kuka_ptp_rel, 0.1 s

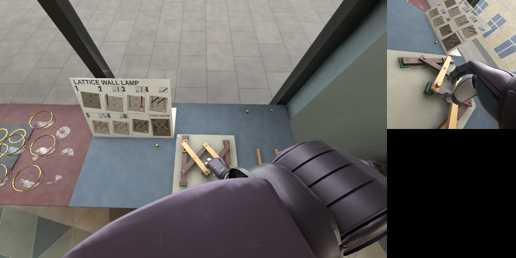R joints -21 56 -57 130 -38 -57 78, 211 -149 100, 11 0 -99, 97 20 11, 28, tips 12 19 105, 20 60 105, 6 60 105, -9 34 54, -18 33 50. Torso joints 849. Base. Head -22 63. Camera 109 -26 750, 42 -17 -89, -38 -92 0

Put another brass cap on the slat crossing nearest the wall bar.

PTP_REL {A1 -5.19, A2 2.05, A3 0.31, A4 -0.98, A5 -9.08, A6 -2.16, A7 4.37}
